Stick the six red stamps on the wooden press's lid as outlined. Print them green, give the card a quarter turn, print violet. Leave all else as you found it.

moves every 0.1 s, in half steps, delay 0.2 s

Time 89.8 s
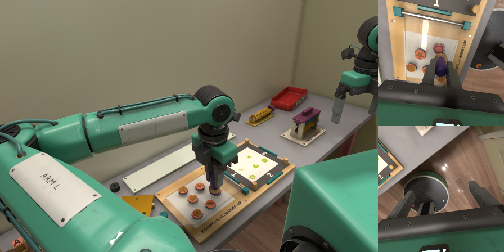C531 R607590395500600500597500525110e695548368 L507611361500600500562500421021e421557324

L500522497
L502506501
L500490500
L495478496
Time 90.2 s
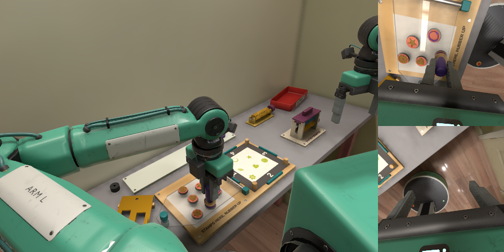C531 R606589395500600500597500525110e695548369 L506614358500600500562500421021e420559322

L467478474
L441492452e453498420
L454512459e465504437
L484524485
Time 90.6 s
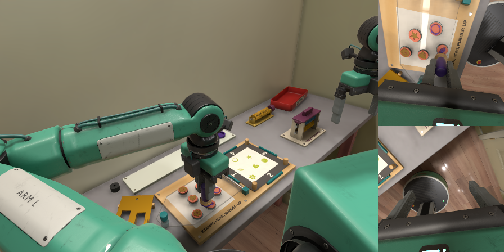C531 R607590395500600500597500525110e695548369 L501611355500600500562500421021e418558318

L500520500
L502504501
L500490500
L499476507
